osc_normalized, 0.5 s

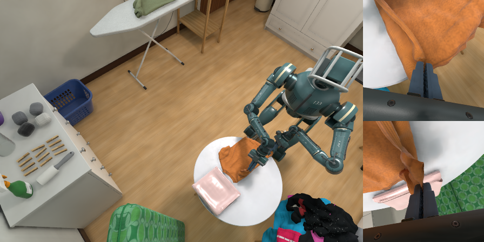R 625 45 812, 66 15 -73, 2 97 23, 3. L 373 58 738, 69 -13 -71, -64 -57 -52, 3. Base. Camera 1215 -14 2134, -34 -33 -88, -73 68 2

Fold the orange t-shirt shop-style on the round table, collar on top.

[-0.004, 0.272, -0.092, -0.127, -0.079, 0.162, 0.99, 0.000, 0.000, 0.000, 0.000, 0.000, 0.000, 0.91, 0.000, 0.000, 0.000]
